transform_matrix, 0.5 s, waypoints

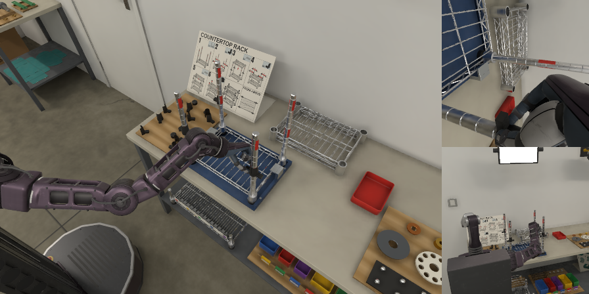R 577 -607 197, -5 -72 -69, 100 -1 -6, 4, tips 16 27 104, 14 49 105, 5 38 54, -9 36 47, -18 35 43. Base. Camera 127 -892 934, 48 43 -76, 61 -79 -6
matrix: -0.039 0.998 -0.047 0.577 0.692 -0.007 -0.722 -0.607 -0.721 -0.060 -0.691 0.197; gripper: 0.004; thumb: 0.016 0.027 0.104; index: 0.014 0.049 0.105; middle: 0.005 0.038 0.054; ring: -0.009 0.036 0.047; little: -0.018 0.035 0.043
base: 0.000 0.000 0.000

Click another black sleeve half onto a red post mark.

matrix: 0.020 1.000 -0.021 0.576 0.689 -0.029 -0.724 -0.593 -0.724 0.000 -0.690 0.194; gripper: 0.000; thumb: 0.013 0.033 0.103; index: 0.014 0.042 0.103; middle: 0.005 0.038 0.055; ring: -0.009 0.036 0.048; little: -0.018 0.035 0.044
base: 0.000 0.000 -0.002
